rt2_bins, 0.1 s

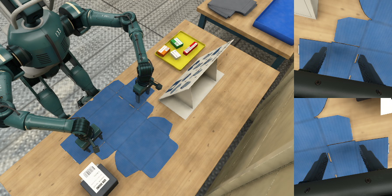R 586 -181 841, 4 8 -100, 0 -100 -8, 70. L 587 171 846, 4 -9 -99, 0 -100 9, 70. Base. Camera 997 -320 1873, -32 41 -85, 76 65 3

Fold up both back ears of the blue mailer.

0 134 128 120 128 128 128 93 134 127 118 128 128 128 93 128 128 128
